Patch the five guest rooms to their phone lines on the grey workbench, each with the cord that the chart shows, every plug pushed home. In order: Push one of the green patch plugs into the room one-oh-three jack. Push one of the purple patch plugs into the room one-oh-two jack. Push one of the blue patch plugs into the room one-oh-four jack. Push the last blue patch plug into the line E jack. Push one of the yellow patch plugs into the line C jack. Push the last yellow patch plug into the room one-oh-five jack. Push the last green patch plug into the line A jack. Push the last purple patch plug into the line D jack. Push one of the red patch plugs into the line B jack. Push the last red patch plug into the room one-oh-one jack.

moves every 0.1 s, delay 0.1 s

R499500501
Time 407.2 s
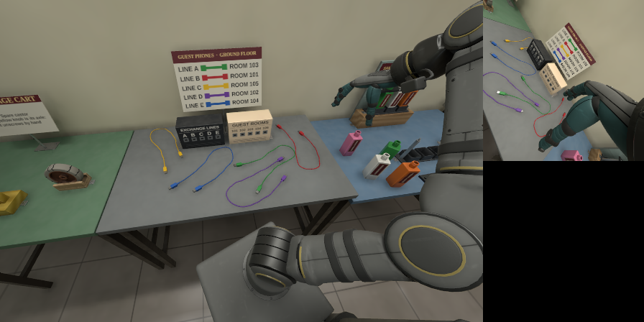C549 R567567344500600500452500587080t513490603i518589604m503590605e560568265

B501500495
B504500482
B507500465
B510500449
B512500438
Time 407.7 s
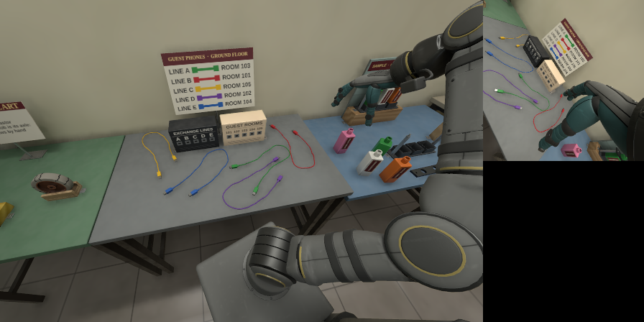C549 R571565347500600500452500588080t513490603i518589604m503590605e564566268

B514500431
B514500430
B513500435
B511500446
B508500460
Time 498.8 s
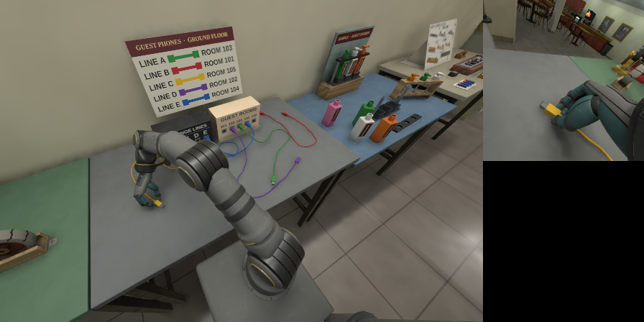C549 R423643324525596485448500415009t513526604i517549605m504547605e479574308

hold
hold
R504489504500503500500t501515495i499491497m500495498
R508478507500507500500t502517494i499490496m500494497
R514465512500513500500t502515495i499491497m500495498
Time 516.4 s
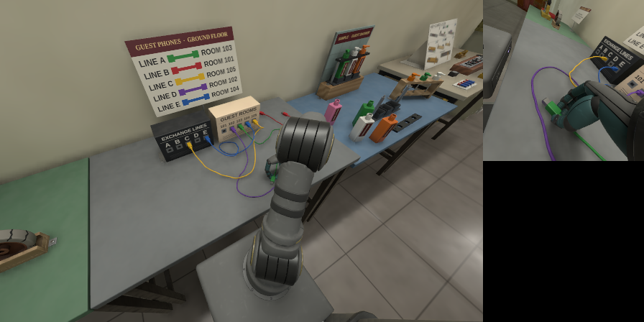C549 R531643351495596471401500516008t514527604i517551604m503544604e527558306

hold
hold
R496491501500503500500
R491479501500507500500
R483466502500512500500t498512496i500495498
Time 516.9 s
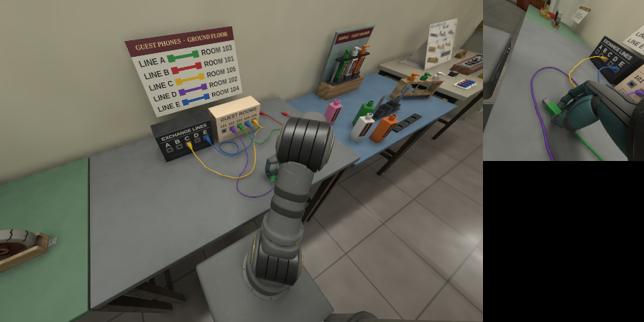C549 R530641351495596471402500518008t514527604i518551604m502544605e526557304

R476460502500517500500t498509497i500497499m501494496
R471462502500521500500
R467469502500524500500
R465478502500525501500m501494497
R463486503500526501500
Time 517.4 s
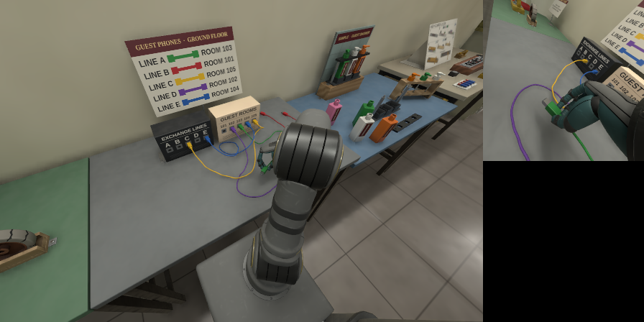C549 R519628352488596474410500544008t513526604i518551604m503544604e522551290

R463492503500526501500
R463496503500526500500
R462498502500525500500
R462500502500526500500
R462500502500526501500
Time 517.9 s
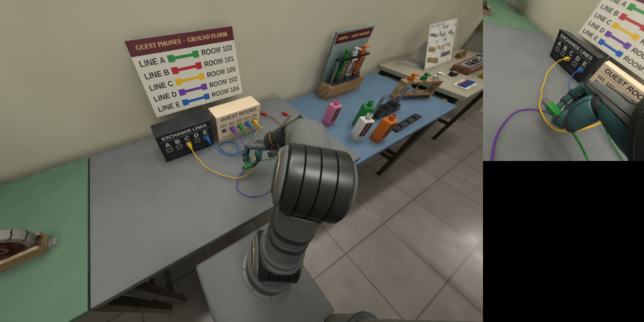C549 R504626353479596479430500572008t513526604i518551604m503544605e520549277

R462500503500526501500t498509497
R463500503500525500500
R462500502500525500500
R462500502500525500500
R462500502500526500500t498511497i500496499m501492496
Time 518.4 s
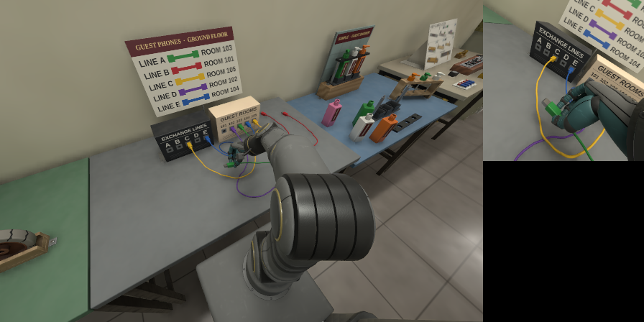C549 R491626354474596486456501590009t512526604i518551604m503544605e518549269

R462500503500526500500t499513497i500495499
R462499503501526500500t499515495i499494498m502491495
R462499503501526501500
R461498502501526501500t499516495i500493498m501490495
R461498502501526501500i500494498
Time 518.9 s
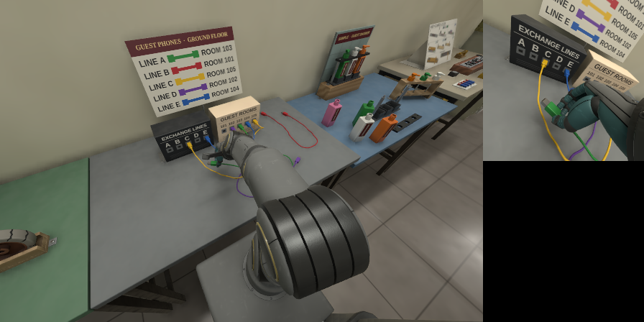C549 R474626356471596498493500600008t512526604i517550604m504544605e513550262

R460498502500526501500
R460500502500525501500t503518494i500493498m503493498
R460501502500525501500
R460502502500526501500
R460503502500526501500
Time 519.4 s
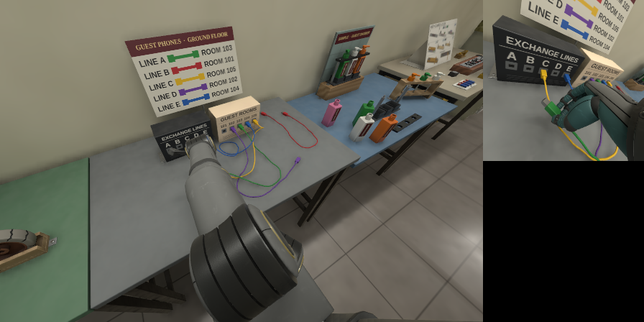C549 R459625357472595509527499596008t513527604i518551605m504545606e494555258

R461503502499526500500
R461503503499526500500
R461503504499526500500
R461503505500525501500
R461505508500524501500
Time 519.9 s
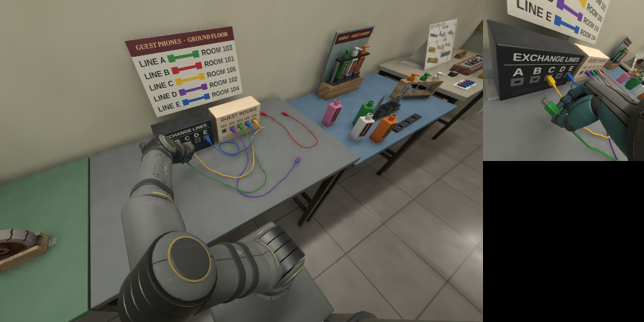C549 R444626359476596517558500581008t514527604i518551605m504545607e474569257

R463507512500523500500
R468510518500520500500
R474511521500516500500
R484509517
R492505511
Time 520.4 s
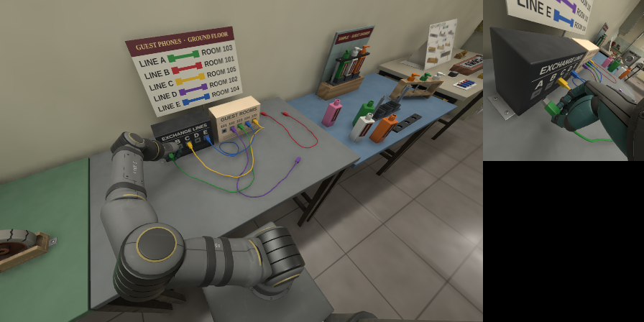C549 R432629365482596523577499563008t514527604i518551605m504545607e461582267

hold
Rt500513496i499495498m500493496
hold
hold
hold
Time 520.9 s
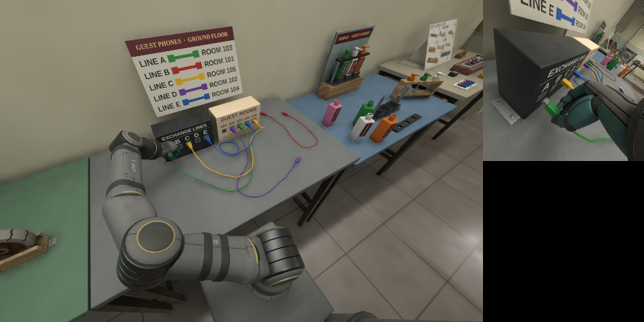C549 R431630366481595523578500563008t513527604i517551604m504544606e461583269

hold
R502499501
hold
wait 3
R501500503
R500501505
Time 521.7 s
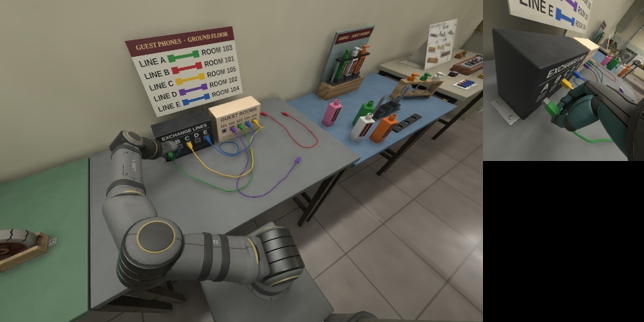C549 R432630366481595523578500563008t513527604i517551604m504544606e461583269

R499501506
R499501507
R498500506
R498500506
hold
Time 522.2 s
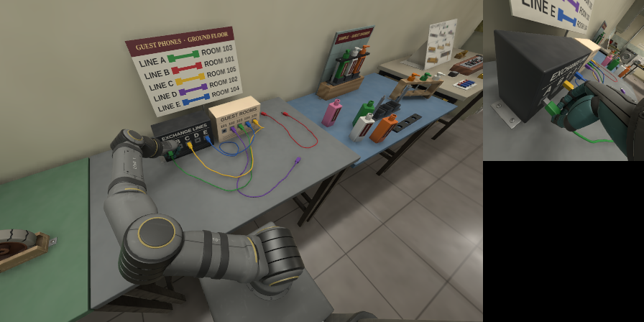C549 R431630368482595523578500563008t513527604i517551604m504545606e460583271

R499499504t501514496i500494498m500493497
Rt502516495i500493498m500492497
Rt502518494i500492498m500491496
hold
Ri500492497
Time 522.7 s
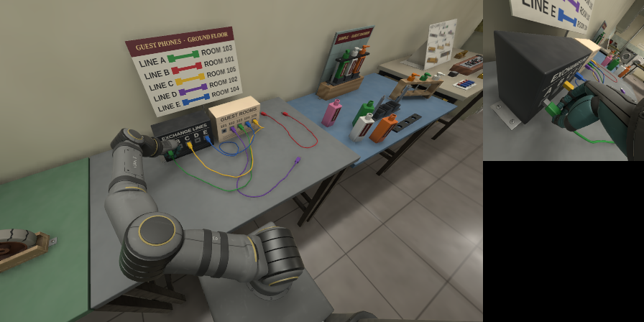C549 R431630369482596523578500563008t512527604i517551605m504545607e460584272

R499500502t503518494
R500500499
R502500495
hold
R503500497t502515495i500493498m500492496
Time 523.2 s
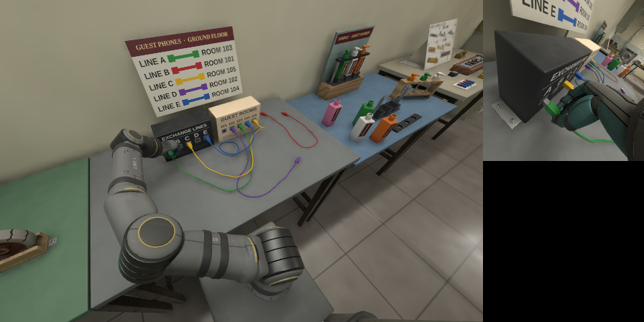C549 R431630368481595523578500563008t513527604i518551605m504545607e460583270

Rt501513496i500495498
hold
R501499500499501500500m500493497
hold
hold
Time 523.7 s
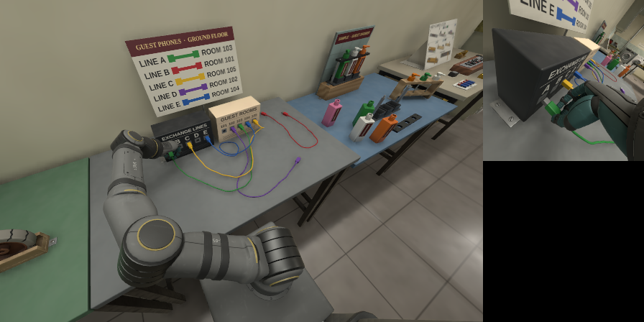C549 R432630367482595523578500562008t514527604i518552605m503545607e461583270

R501500501500500500500
R501500501500499500500
R502500502500496500500
R503500503500493500500
R502500504
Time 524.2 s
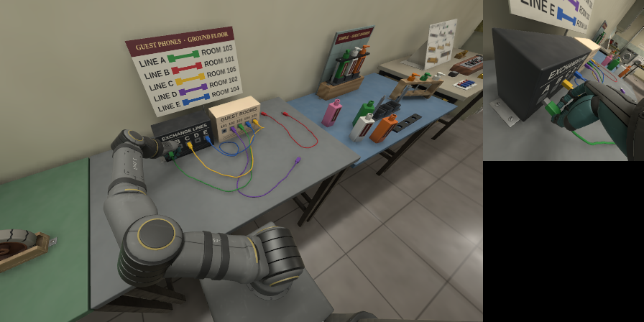C549 R432630367481596523577500564008t514527604i518552605m502544607e461583270

R500500506
R499500506
R498500507
hold
hold
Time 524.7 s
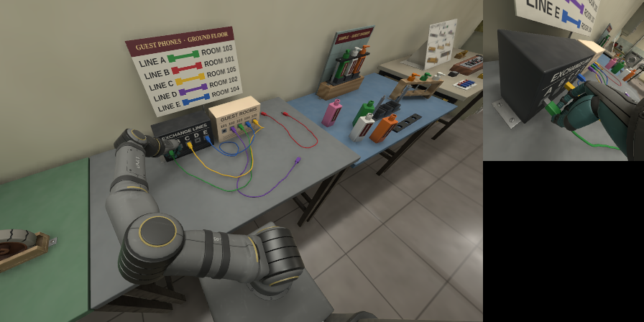C549 R431630369481596522574500567008t513527604i518552605m502544607e461582270

Rt501515495i499492498m502492496
Rt501517494
Rt501519493i500490497m501491495
Ri500491497
R500500502
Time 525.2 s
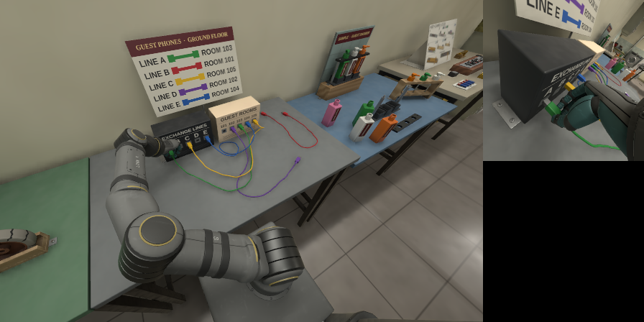C549 R431630369481596522574500567008t513527605i517551605m503544606e461582271

R502500499m502492496
R504500495
hold
Rt500513496i500494498m500493497
hold
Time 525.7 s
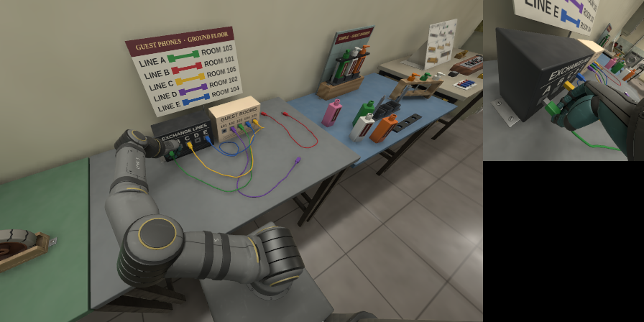C549 R432630368480596522574500567008t514527604i517551605m504544606e461582269

hold
hold
R500498499
R499496499
R497496501
R497497503
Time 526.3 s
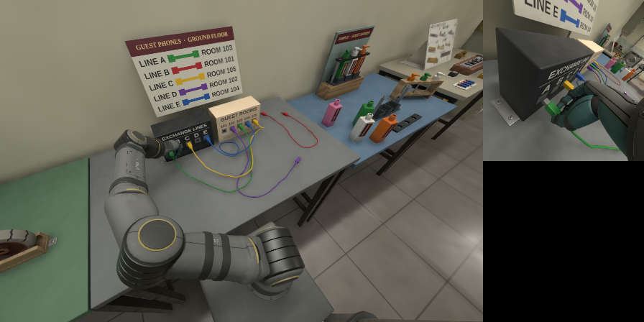C549 R432630367480596522574500567008t513527605i518551605m503544606e461582269

R497499505
R498500506
hold
Rt501515495
R499500503t502517494i500493497
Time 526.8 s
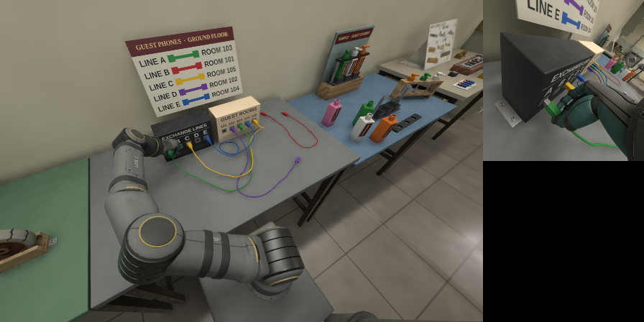C549 R431630368481596522574500567008t513526605i517551605m503544606e461582271

Rt502518494i500491497m501492496
Rt503519493
hold
R500499502
R501499499
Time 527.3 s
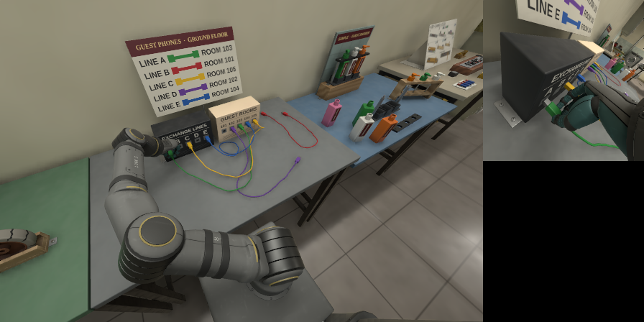C549 R431630369481596522574500567008t513527605i518551605m502544606e461582271

R503500496
R503500496
R503500497t501516495i499492497m501491496
Rt500514496i499493498m501492497
hold
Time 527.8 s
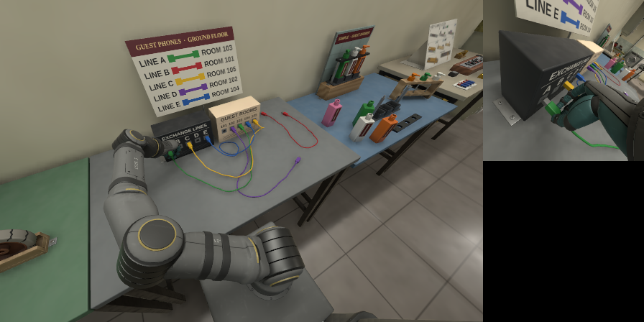C549 R431630367480596522574500567007t514527604i518551605m502544606e461582269

hold
Rm502492496
R501500501
R502502502
R503504504
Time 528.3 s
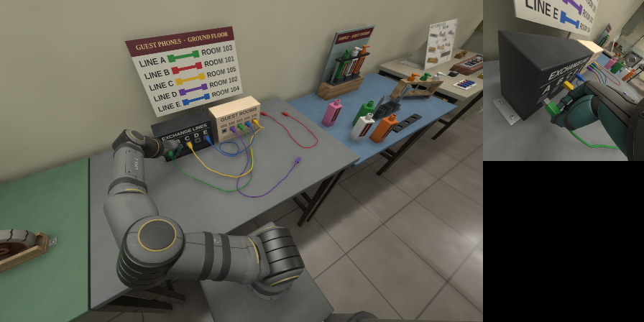C549 R432630367480596522574500567008t514526605i517551605m503544607e461582269

R503504505
R501502506
R499501506
R498500506
hold
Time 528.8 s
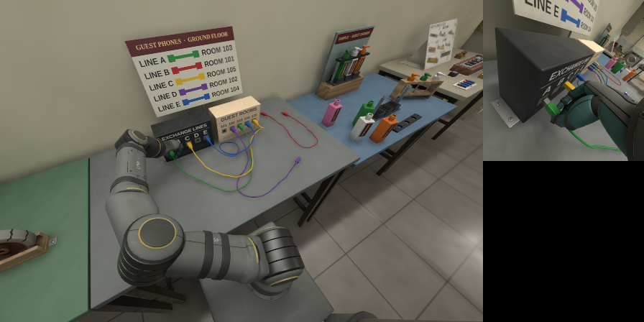C549 R432631369480596522574500567008t514526605i517551605m503544607e461582270

hold
Rt501517494i500493497
Rt502519493i500492497m500491495
Rt502521493i500491497
Rm501491495
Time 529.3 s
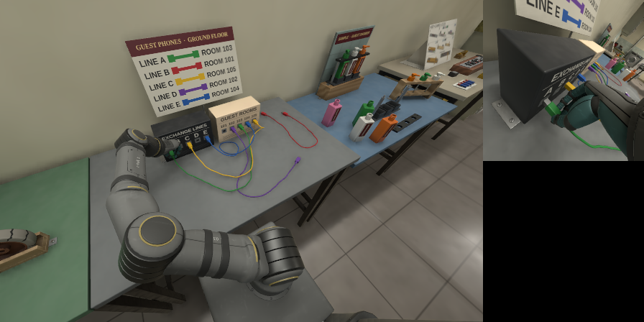C549 R432631369481596522574500567007t513526605i517550605m502543606e461582271

hold
R502500499i500490496m503491495
R504500496
R504500496
Rt500518494i500492497m499491496
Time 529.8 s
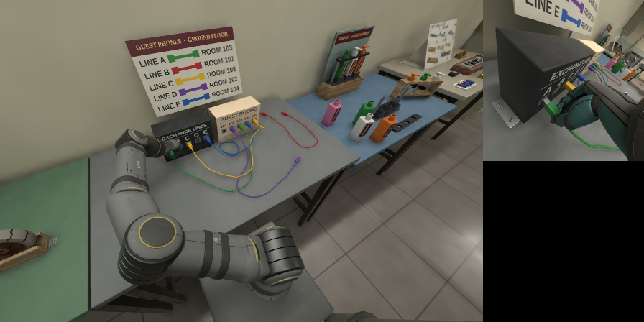C549 R432631368480596522574500567007t515526605i518550605m505543607e461582270

Rt499516495i500494498m498492496
hold
R501500500i499493498
hold
R500499500
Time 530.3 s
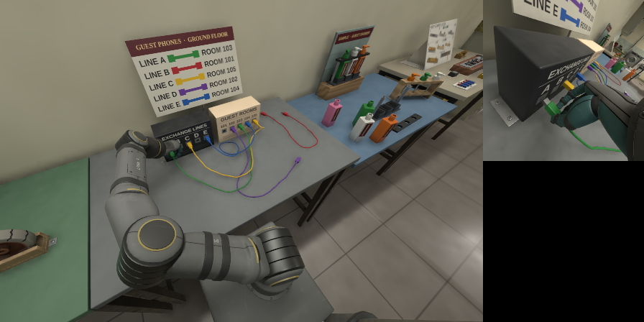C549 R433631368480596522574500567008t514526605i518551605m502543607e461582269

R498496499
R496493498
R495494499
R496496502
R497498505
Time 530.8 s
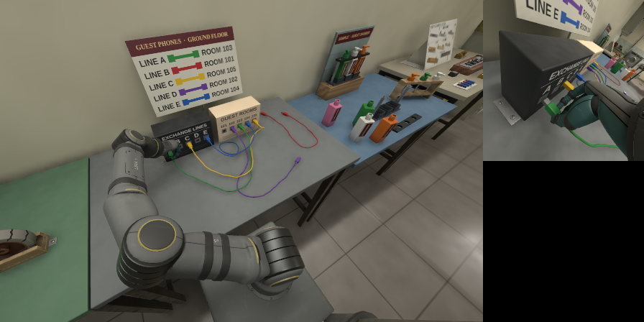C549 R431629367480596522574500567008t514526605i517551605m502543607e461582269

R497499506
hold
Rt501517494i500492497m502492496
Rt501519494i500491497m502491496
Rt502520493i500490496m502490495
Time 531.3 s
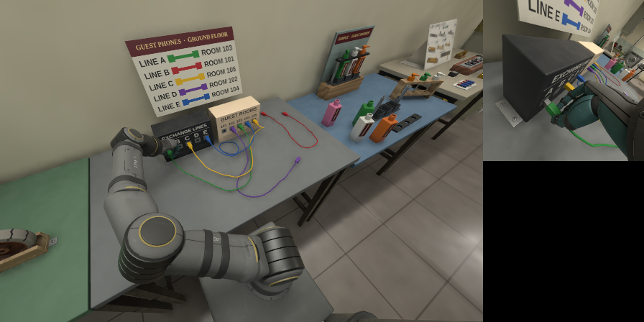C549 R430629368481596522574500567008t513526605i517551605m502543607e461582271

Rt502521492i500489496
hold
R500500502
R501500499
R503500496
R503500496
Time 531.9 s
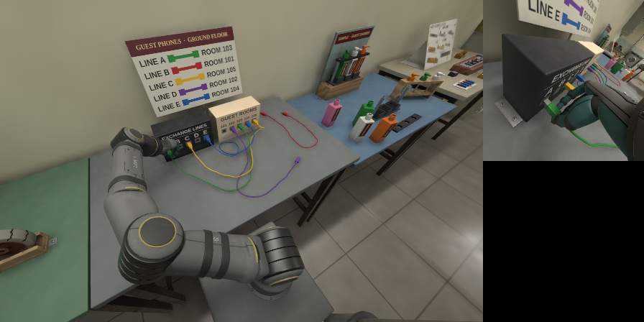C549 R430629368481596522574500567007t513526605i518550605m501543607e461582271

Rt501518494i499491497m503491496
Rt500516495i499493498m503492496
hold
Rt500516495
hold
R501500501500499499500
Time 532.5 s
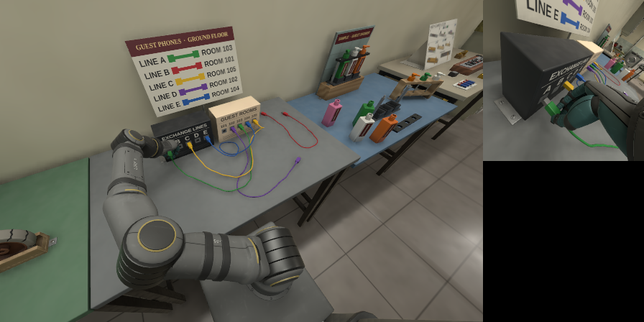C549 R431629367480596522574500567008t514526605i517551605m504543607e461582269

R502501502499498495500
R503502503499497490500
R503502504499498490500
R502502503
hold
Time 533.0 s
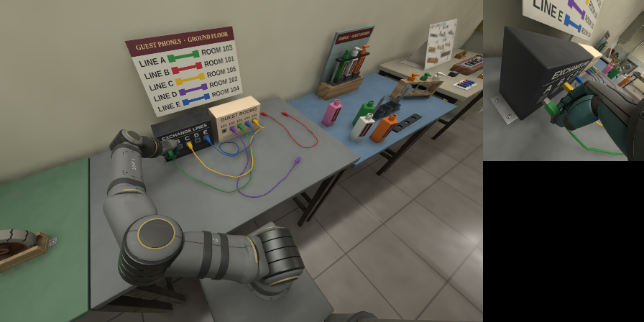C549 R432630367488597521572494569008t514526605i517551605m504543607e460583270

hold
hold
R500500502
R499499504
R498499506
R498499507
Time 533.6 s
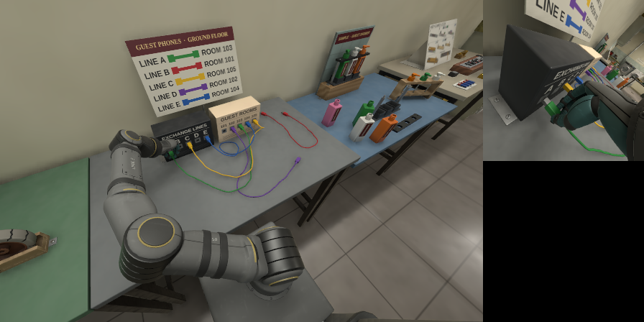C549 R432630368490597521572493569008t514526605i517551605m504543607e460584271

hold
R499500504t501518494i500492497m500491495
Rt502520493i500491496m500490494
Rt503522492i500490496m500489494
R499500503500499501500
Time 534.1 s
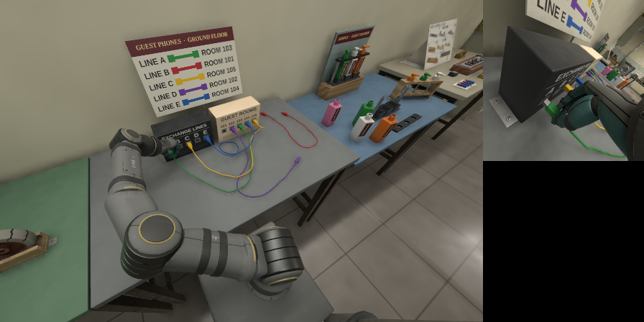C549 R431630369490597520572493569008t512526605i517550605m504544607e459585273

Ri500491497
hold
hold
R500500501
R501500500
R502500500t504521492
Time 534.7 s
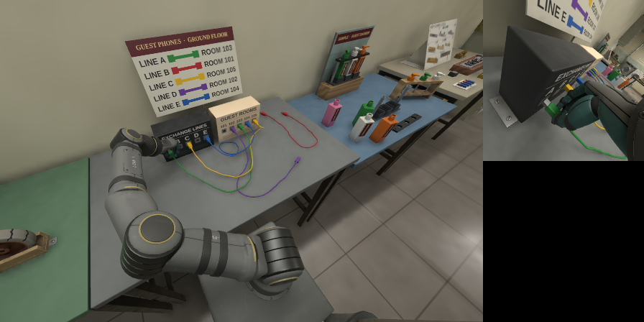C549 R431630369489597520572494569008t512526605i518550605m504544607e459584273

hold
R500500503
R499499504
hold
hold
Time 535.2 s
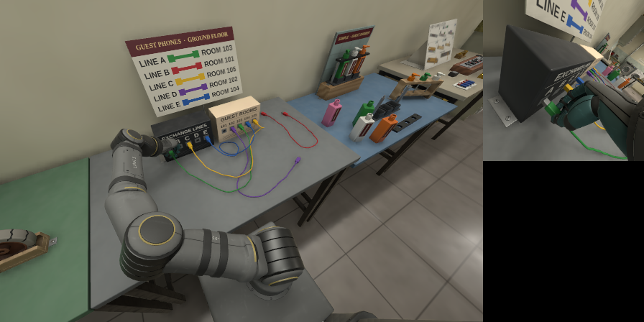C549 R432630369489597520572494569007t513527605i518550605m504544607e460584272

hold
R500500500
R502500497
hold
R502500498
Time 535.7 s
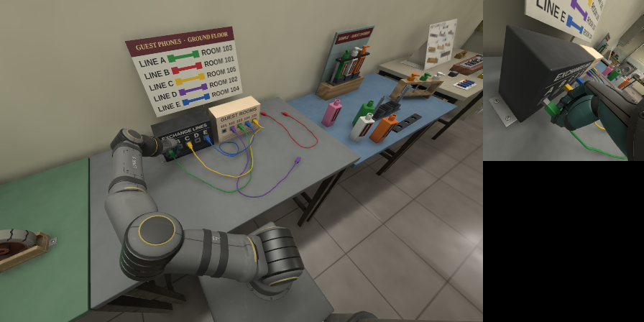C549 R432630369489597520572494569007t515527605i518550605m504543607e460584271

Rt502516495i499493497m500491495
hold
Ri499492497
Rt500516495m500492496
hold
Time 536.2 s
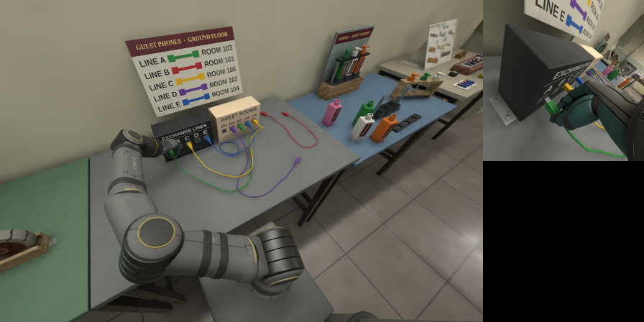C549 R432630368489597520572494569007t516527605i517551605m504543607e460584271

R500500500
R499501499
R498501500
R498501501
R498500504t498516495
R498500505
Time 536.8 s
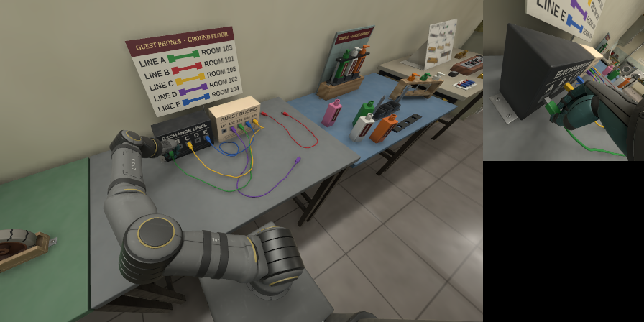C549 R432630368489597520572494569007t516527605i517551605m504543607e460584271

hold
R499500503
Rt499518494i500491497
Rt499520493i500490497m500491496
R500499502500500500500t500521492i500489496
